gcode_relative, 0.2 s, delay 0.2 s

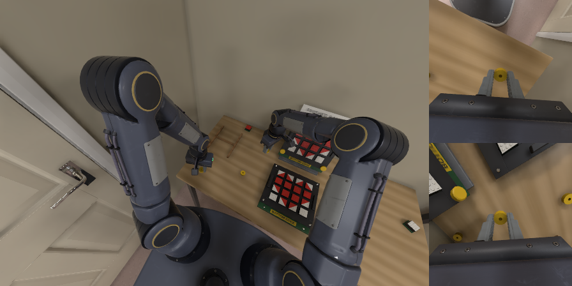R 557 -64 897, 0 -1 -100, -84 54 -1, 24. L 327 209 898, 0 0 -100, -19 98 0, 24. Base. Camera 41 28 1546, 56 22 -80, 37 -93 0

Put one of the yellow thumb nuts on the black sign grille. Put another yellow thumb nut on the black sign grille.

T1 G91 G1 X-14.5 Y-47.5 Z1.3 A0.1 B0.4 C17.0 S14.7
T2 G91 G1 X-2.9 Y-55.6 Z0.7 A-0.1 B0.0 C15.2 S14.8
